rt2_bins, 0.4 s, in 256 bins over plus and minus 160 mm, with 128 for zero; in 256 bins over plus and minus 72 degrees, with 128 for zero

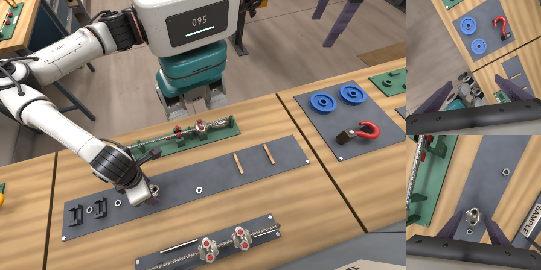R 480 -347 36, 0 0 -100, 99 10 0, 68. L 326 327 300, 0 0 -100, 88 -47 0, 128. Base. Camera 683 -216 646, -46 16 -87, 42 91 -5

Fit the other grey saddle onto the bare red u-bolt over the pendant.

0 128 128 128 128 128 128 184 128 128 128 128 128 128 0 128 128 128
